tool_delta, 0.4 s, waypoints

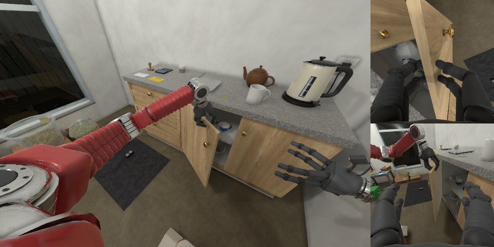R 354 364 252, -66 19 73, 75 7 66, 126, tips 18 -74 147, 18 74 147, -18 74 147, -18 -74 147. L 116 437 537, 27 94 21, -91 32 -25, 14, tips 19 13 142, 18 -18 144, -18 -13 143, -18 19 144. Camera 1179, 0 64 77, 100 0 0

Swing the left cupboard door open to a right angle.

R500500500 L503580473496495518523t500513504i500492503m500486504r500507502
